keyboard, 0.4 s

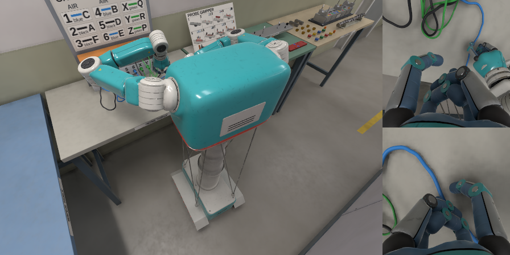R -58 744 972, -30 88 36, 58 47 -67, 0, tips 0 18 95, 15 0 123, 0 -16 67, -16 0 122. L -146 580 841, -7 93 36, -18 -37 91, 0, tips 0 -18 95, 15 0 123, 0 16 67, -15 0 123. Base. Camera 1597, 1 78 62, 100 -1 0

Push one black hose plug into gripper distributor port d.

R> d41 w14 q5
